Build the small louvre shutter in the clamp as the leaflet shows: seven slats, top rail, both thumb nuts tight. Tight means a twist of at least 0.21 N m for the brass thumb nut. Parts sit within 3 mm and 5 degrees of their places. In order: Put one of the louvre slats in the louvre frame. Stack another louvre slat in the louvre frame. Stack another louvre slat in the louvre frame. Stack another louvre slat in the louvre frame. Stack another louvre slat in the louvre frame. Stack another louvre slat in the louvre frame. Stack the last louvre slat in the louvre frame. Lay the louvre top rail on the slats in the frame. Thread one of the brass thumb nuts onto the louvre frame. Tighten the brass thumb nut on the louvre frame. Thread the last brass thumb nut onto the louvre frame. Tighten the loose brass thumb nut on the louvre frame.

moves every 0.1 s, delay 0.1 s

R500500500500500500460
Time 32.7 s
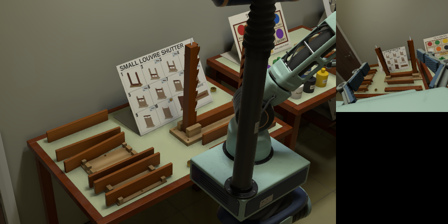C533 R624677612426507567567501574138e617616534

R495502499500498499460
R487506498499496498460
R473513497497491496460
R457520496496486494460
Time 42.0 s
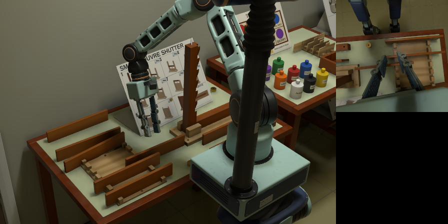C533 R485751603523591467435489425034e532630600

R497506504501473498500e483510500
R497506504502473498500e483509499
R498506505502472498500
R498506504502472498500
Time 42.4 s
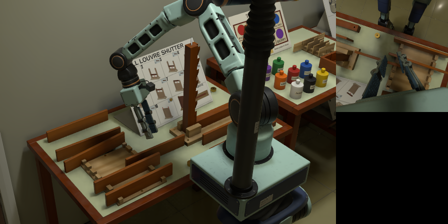C533 R484754605537591481471492405034e525634600

R498506504502473498500
R499506505502472498500
R500506505503472498500
R500506505503472498500
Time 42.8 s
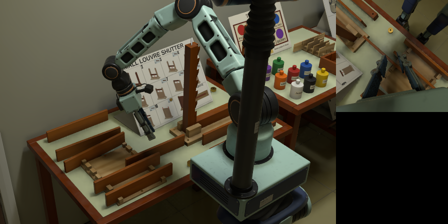C533 R483756607544590500512494401034e518635598

R499506505503473499500e493497493
R500505505503475499500e496497494
R500504504503478499500
R500503503503482499500
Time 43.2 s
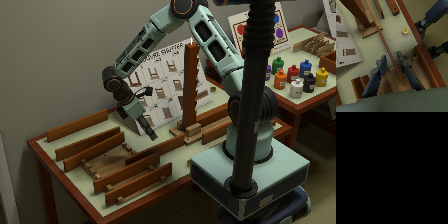C533 R483759609542588521549498413034e515634594

R500503502502488500500
R500502502501494500500
hold
hold
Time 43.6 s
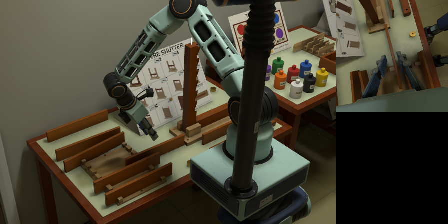C533 R483760610538587530562499421034e514633592

R501500500500500500500
hold
R500500500
R501502501
R505506504
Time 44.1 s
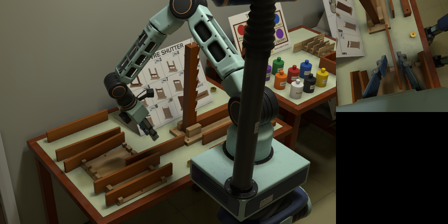C533 R483760610538587530562500422034e514632592

R510512508500500500491
R516520513
R519527515
R519529515
